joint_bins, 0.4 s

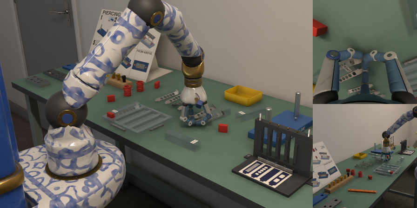R joints 29 39 35 103 -30 48 -95, 527 -26 4, 0 -1 -100, -43 90 -1, 4, tips 0 -14 132, 2 1 130, -12 7 132. Torso joints 497. Base. Camera -448 -943 663, 61 69 -40, 74 -67 -4

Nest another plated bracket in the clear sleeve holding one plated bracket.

127 132 128 121 128 132 126 0 128 128 128 128 128 128 129 128 127 128 128 128 128
